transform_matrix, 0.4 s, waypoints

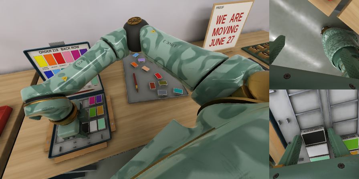R 384 30 25, -1 -1 -100, 92 -38 0, 53. L 324 403 193, 0 0 -100, 0 -100 0, 110. Base. Head -39 53. Camera 162 -47 436, 47 -38 -80, -63 -78 0
right matrix: 0.383 0.924 -0.007 0.384 0.924 -0.383 -0.009 0.030 -0.011 -0.003 -1.000 0.025; gripper: 0.053
left matrix: 1.000 0.001 0.002 0.324 0.001 -1.000 0.002 0.403 0.002 -0.002 -1.000 0.193; gripper: 0.110
base: 0.000 0.000 0.000
head: -0.681 0.920

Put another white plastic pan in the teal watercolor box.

right matrix: 0.383 0.924 -0.007 0.392 0.924 -0.383 -0.005 0.000 -0.007 -0.004 -1.000 0.066
left matrix: 1.000 0.001 -0.002 0.323 0.001 -1.000 -0.001 0.403 -0.002 0.001 -1.000 0.192
head: -0.678 0.920
